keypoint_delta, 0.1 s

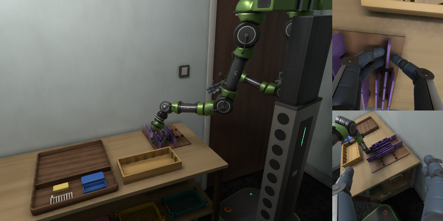R 305 512 1547, -87 48 -13, -4 19 98, 126, tips 0 -75 146, 12 74 147, -12 74 147. L -62 758 1294, 5 100 2, -93 5 -37, 12, tips 0 15 146, 12 -14 146, -12 -14 146. Base. Camera 1592, -1 39 92, 100 2 0

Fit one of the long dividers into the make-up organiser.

R500500500 L500500500503500502495500499t500498500i500502500m500502500 B500500500
